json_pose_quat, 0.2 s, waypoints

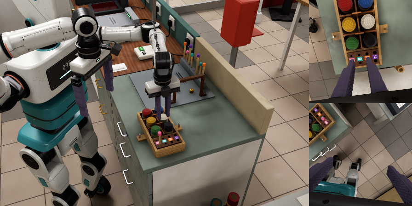R 411 -158 421, 0 0 -100, 0 -100 0, 128. L 514 111 179, 3 -1 -100, 69 73 1, 27. Base. Camera 905 -733 1024, -35 68 -64, 89 45 -1
{"right": {"position": [0.411, -0.158, 0.421], "rotation": [0.001, -1.000, 0.000, 0.000], "gripper": 0.128}, "left": {"position": [0.514, 0.111, 0.179], "rotation": [0.016, 0.369, 0.929, 0.001], "gripper": 0.027}, "base": [0.000, 0.000, 0.000]}

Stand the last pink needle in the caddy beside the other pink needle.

{"right": {"position": [0.410, -0.158, 0.422]}, "left": {"position": [0.492, 0.210, 0.186], "rotation": [0.013, 0.368, 0.930, 0.001]}}
